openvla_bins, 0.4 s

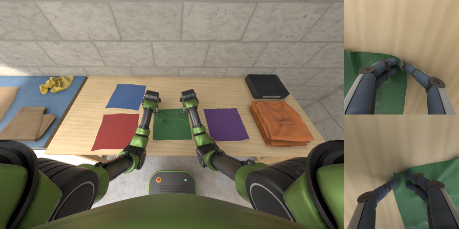R 101 -37 913, 0 58 81, -5 81 -58, 16, tips 0 -17 145, 12 17 147, -12 16 147. L -123 -32 910, 0 58 81, -5 -81 58, 16, tips 0 16 145, 12 -18 147, -12 -16 146. Base. Head 0 58. Camera 772, 0 -53 -85

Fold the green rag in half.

128 129 128 127 128 128 0 128 143 123 128 119 125 128 120 125 128 129 128 126 128 128 9 128 116 124 128 135 125 128 133 126 128 128 128 128 128
